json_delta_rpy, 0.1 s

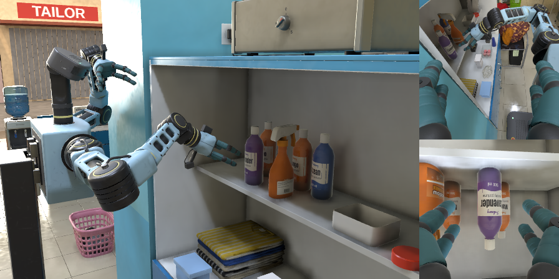R 486 -314 119, 86 7 -50, -9 100 0, 83, tips 18 -50 131, 19 49 131, -19 49 131, -19 -50 131. L 260 67 343, 18 -88 -44, -98 -12 -14, 112, tips 19 66 131, 19 -66 131, -19 -66 131, -19 66 131. Camera -166 -1337 426, 49 85 -21, 86 -50 0

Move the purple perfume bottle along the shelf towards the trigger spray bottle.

{"done": true}
